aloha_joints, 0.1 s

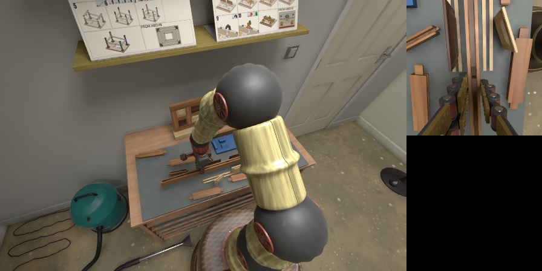R joints -3 5 37 114 -1 24 97, 440 22 119, 1 -1 -100, -100 4 -1, 17. Torso joints 264. Camera 46 166 948, 57 -22 -79, -36 -93 0
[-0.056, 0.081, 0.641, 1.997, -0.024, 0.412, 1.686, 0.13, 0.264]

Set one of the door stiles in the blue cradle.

[0.024, 0.059, 0.594, 1.979, -0.024, 0.501, 1.606, 0.00, 0.264]
